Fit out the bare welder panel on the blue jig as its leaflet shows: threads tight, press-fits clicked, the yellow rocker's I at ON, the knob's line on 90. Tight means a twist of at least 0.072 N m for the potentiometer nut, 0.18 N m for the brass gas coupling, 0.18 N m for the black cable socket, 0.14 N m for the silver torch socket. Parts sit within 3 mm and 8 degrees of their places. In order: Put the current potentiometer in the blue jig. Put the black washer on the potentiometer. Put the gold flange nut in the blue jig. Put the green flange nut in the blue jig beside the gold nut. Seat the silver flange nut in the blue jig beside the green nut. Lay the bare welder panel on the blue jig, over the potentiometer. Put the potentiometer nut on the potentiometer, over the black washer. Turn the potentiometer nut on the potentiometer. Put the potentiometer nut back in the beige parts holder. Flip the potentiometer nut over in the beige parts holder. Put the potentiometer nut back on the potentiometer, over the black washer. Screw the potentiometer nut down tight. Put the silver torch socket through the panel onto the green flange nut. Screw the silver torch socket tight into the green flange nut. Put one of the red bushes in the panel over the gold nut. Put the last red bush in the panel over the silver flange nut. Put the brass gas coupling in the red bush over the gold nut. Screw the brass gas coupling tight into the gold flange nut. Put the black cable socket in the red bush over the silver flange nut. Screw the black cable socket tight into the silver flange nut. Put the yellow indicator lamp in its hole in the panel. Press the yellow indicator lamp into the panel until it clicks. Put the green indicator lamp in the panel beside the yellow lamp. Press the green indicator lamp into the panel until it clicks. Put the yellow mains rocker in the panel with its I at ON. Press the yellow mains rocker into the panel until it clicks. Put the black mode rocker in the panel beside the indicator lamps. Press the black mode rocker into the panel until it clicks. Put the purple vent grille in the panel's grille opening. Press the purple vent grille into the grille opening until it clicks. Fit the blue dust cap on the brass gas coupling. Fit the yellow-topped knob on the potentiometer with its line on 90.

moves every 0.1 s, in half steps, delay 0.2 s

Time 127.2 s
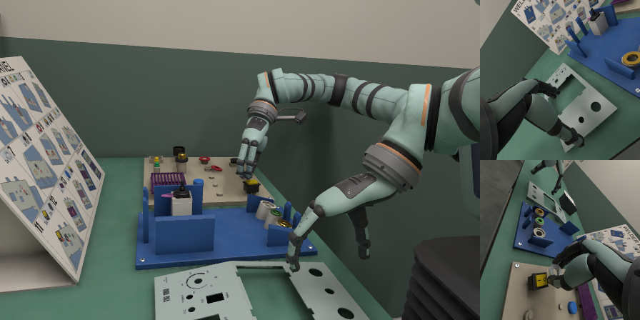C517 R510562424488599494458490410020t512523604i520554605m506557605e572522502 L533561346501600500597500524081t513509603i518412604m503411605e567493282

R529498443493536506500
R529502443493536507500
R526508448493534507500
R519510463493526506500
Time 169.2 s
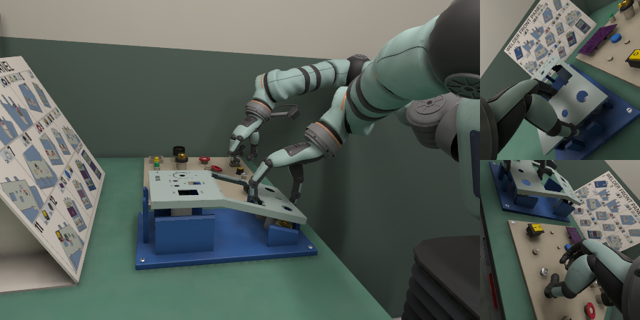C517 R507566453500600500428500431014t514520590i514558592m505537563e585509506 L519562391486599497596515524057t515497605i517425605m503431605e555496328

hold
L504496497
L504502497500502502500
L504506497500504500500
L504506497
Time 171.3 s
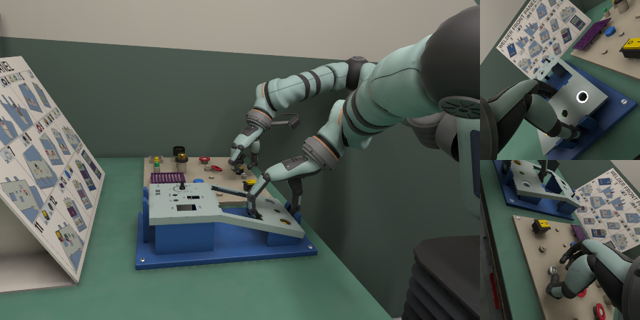C517 R508572452500600500428500431014t514520590i514558592m505537563e585511506 L519568391488599498597513522061t514500604i517423605m503430605e553500327

Lt499509499i500489499m500486500
Lt499509499i500490499m500485500
Lt499506499m500490500
Lt500502500i500498500
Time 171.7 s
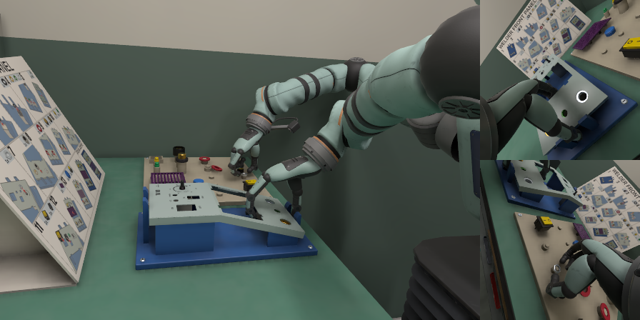C517 R508574452500600500428500431014t514520590i514558592m505537563e584511506 L519568391487599498597513521072t513505604i517417605m503422605e553500327

Rt500501500i500499500
Rt500505500i500495500 Li500501501
Lt500499500
Ri501495500
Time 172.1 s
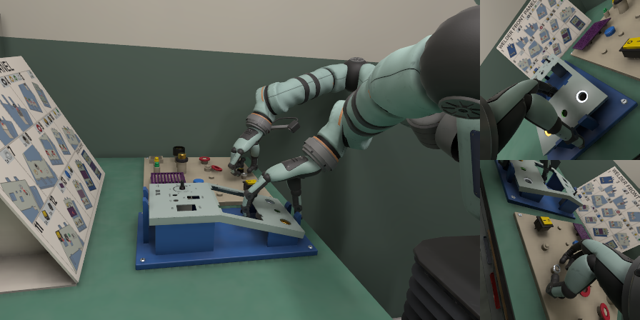C517 R508574452500600500428500431014t514521590i514558592m505537563e584511506 L519568391487599498597513521081t513511603i517411604m503412605e553500327

Ri501495500
Rt501502500i501495500
Rt500502500i500495500
Rt500502500i500495500
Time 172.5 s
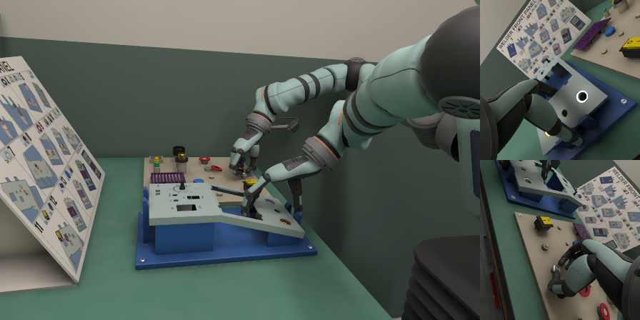C517 R508573452500600500428500431006t514525590i515551592m505537563e584511506 L519568391487599498597513521081t513509603i517412605m503412605e553500327

Rt500503500i500500499
Rt500500499i500498498m500500499
Rt500502498i501496497m500500498
R502494500m500500497 L504494497
R504490499t500504498i501494498 L504488497
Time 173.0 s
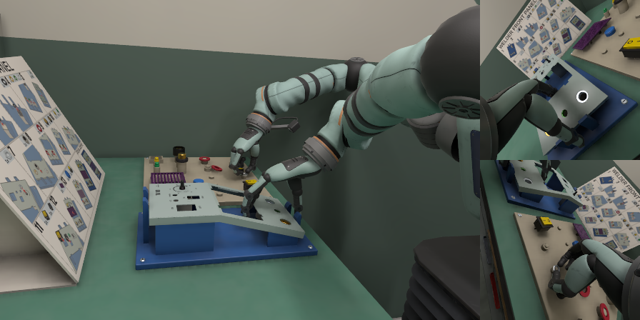C517 R508573452500600500428500431004t515527591i515549592m505537563e584511506 L519568391487599498597513521081t513510603i517412605m503412605e553500327

R504486497t501505498i501494498m500500497 L504482499
R504482497t501506498i501493497 L506478501
R491478475500490500500m500500497 L506474499
R474474440500478500500t501505498i501494497 L505468497
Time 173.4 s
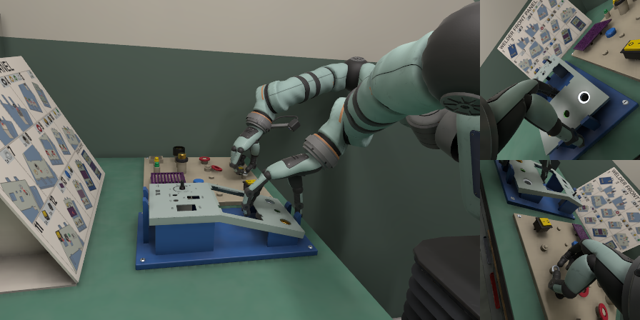C517 R508572452500600500428500431004t514526590i515548592m505537559e585511506 L520567391487599498597513521081t513510603i517412605m503412605e553499327

R462472416500472500500i501495498m500500497e419546474 L509462474500504498500
R459470408500470500500e412542459 L514454438501508496500
R461466406500468500500t500507497i501494497m500500498e410540447 L519456411501510494500
R462466406500468502500m500500498e412536438 L520464398500512492500e517494384
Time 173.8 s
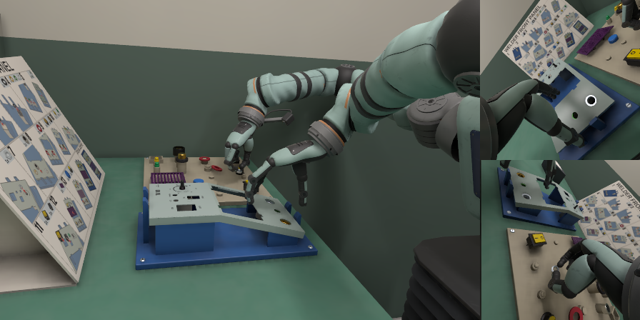C517 R503568441500600500438500422004t515526591i515548592m505537556e575517503 L521560389488599498597513520081t513510603i517412605m503412605e555495323

R460470406500468502500 L519476392498512492500e524514377
R458470406500470500500t501504498i501495498m500501498 L516484391498512492500e536518374
R459470408500470502500t500497502i499502502m500500501 L514486389498512492500
R474474434498478502500t500501502i500500502m500499509 L512488420499508494500
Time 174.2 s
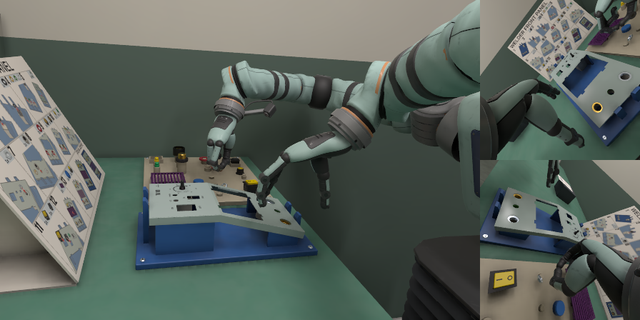C517 R493561420501600500459501409000t515532588i516543589m505537554e555525489 L525553368492600500599508512081t513510603i517412605m503412605e559492298

R492488473498490502500t500502502 L509494465
Rt500504501m500500507
Rt500504500
Rt500501500
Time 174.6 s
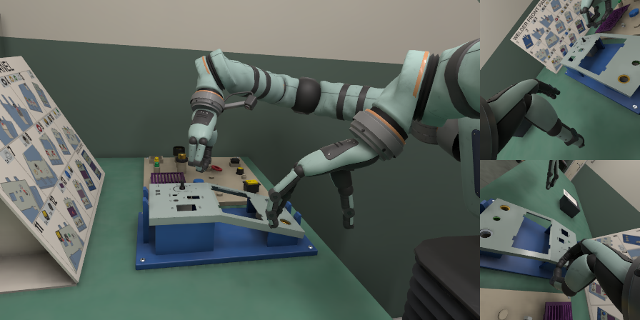C517 R487557406501600500475500403000t515532590i516543591m506536560e545526476 L527551351496600500600504505081t513510603i517412605m503412605e567494281

R502496498t500502499i500497499m500500499
R502498500500498500500i500497498m500500498
R500510518500490500500t500498499i500501499
R494522542500482500500t500491500i499510500m500500501
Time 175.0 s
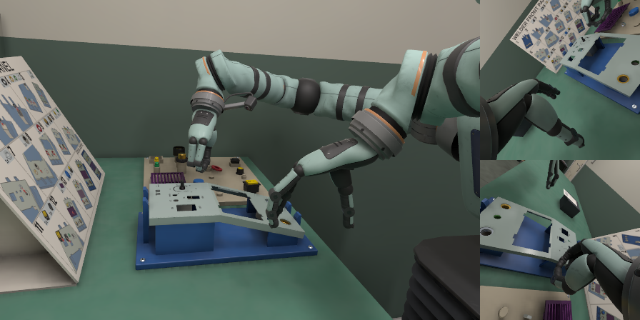C517 R487557407500600500475500403000t515533591i516543592m505536562e545526476 L527551352496600500600504506081t513510603i517412605m503412605e567494281

R490530553500478500500t499486501i498517500
R490530553500476500500t499486502i498516501
R494522540500480502500
R499514523502486502500t500496499
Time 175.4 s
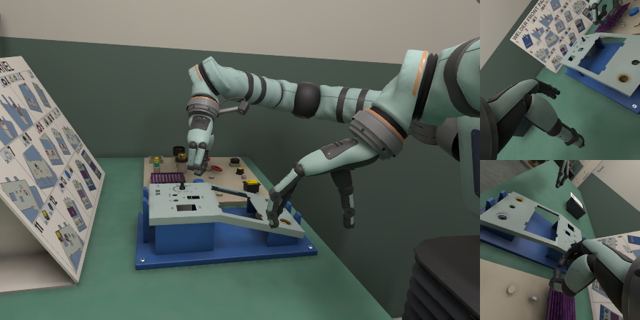C517 R485562414500600500486500401004t514527591i515551592m506536562e546529477 L527551352496600500600504506081t513510603i517412605m503412605e567494281

R500504512i500501500
R501500506500498500500
hold
R502498500
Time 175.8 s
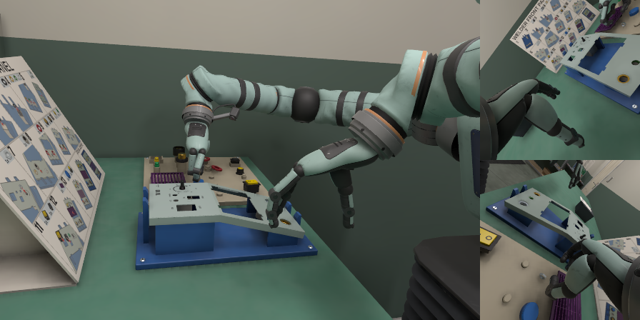C517 R484566421500600500497500400018t514518591i514561592m506536562e546531477 L527551352496600500600504506081t513510603i517412605m503412605e567494281

hold
hold
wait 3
R506512499502500500500
R509524496
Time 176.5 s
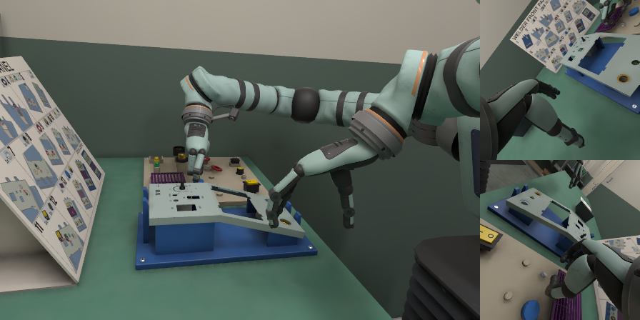C517 R484566421500600500498500400018t514518590i514561592m506536562e546531477 L527551352496600500600504506081t513510603i517412605m503412605e567494281

R507526496
R504520497
R502514500
R502508500
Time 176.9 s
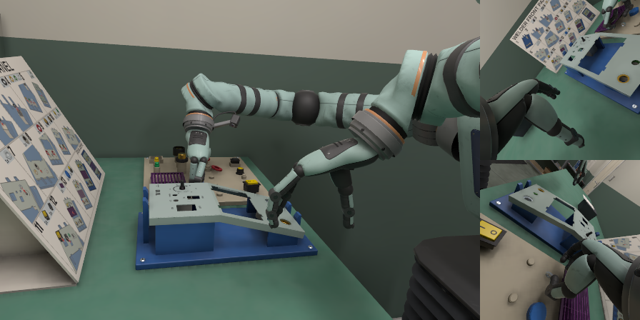C517 R485571421500600501498501400018t514518590i514561592m506536562e546534478 L527551352496600500600504506081t513510603i517412605m503412605e567494281

R503502495
R502498491
R502496489
R502496491
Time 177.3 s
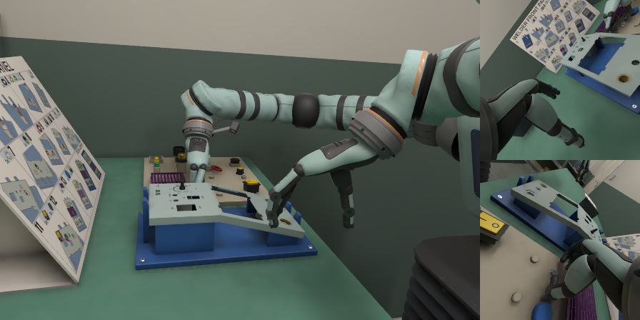C517 R484574421500600500498500400018t514518590i514561592m506536562e546535478 L527551352496600500600504506081t513510603i517412605m503412605e567494281

R503496493
R503496493
R503496493
R503496493
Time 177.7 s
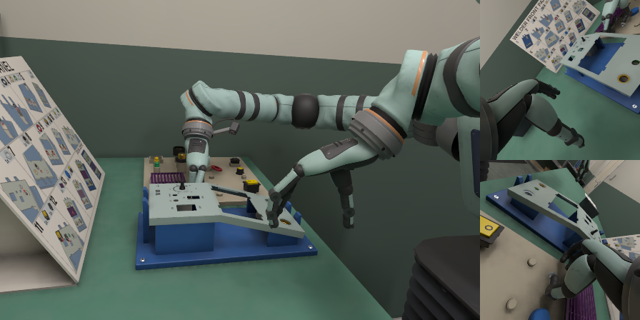C517 R484574419500600501498501400018t514518590i514561592m506536562e546535477 L527551352496600500600504506081t513510603i517412605m503412605e567494281

hold
R502492500
R501480504
R498470509
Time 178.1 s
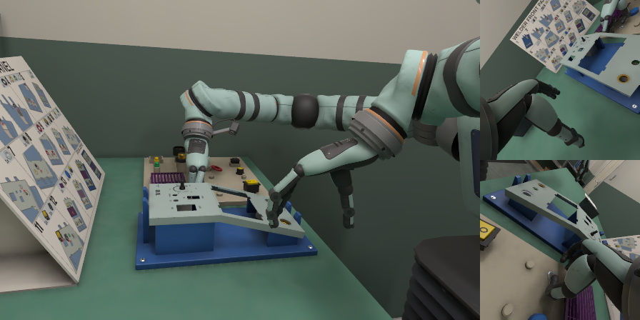C517 R484574418500600501498501400018t514518590i514561592m506536562e546535476 L527551352496600500600504506081t513510603i517412605m503412605e567494281

R498468511
R498472509
R499480504
R500488502
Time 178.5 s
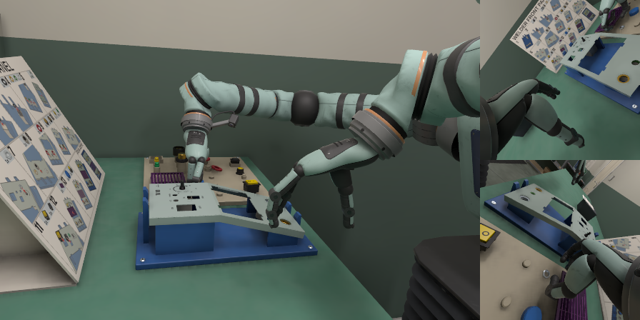C517 R484569420500600500498500400018t514518590i514561592m506536562e545533476 L527551352496600500600504506081t513510603i517412605m503412605e567494281

hold
hold
hold
hold
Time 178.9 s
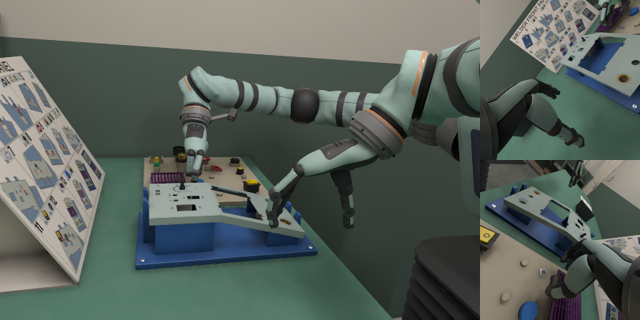C517 R483567420500600501498501400018t514518590i514561592m506536562e545532476 L527551352496600500600504506081t513510603i517412605m503412605e567494281

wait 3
R508512500t500501500i500499499
R515526501498502500500t500503500i500496499m500500499
R511530502t500502500i500497500m499500500
R506526501i500499500
R504518499t500504499i500497499m500500499
